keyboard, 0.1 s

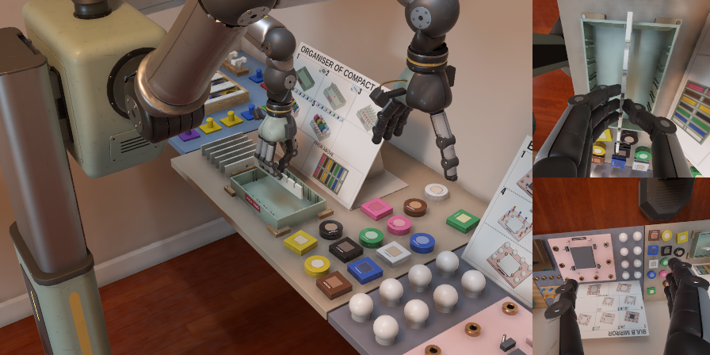R 225 595 980, 0 100 0, -53 0 85, 126, tips 0 -75 145, 23 74 147, 0 74 147, -23 74 147. L -3 925 1453, -5 99 -10, 84 10 53, 0, tips 0 9 144, 23 -7 146, 0 -7 146, -23 -7 146. Base. Camera 1020, -2 55 84, 100 3 0

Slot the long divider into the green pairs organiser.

L> a1 f2
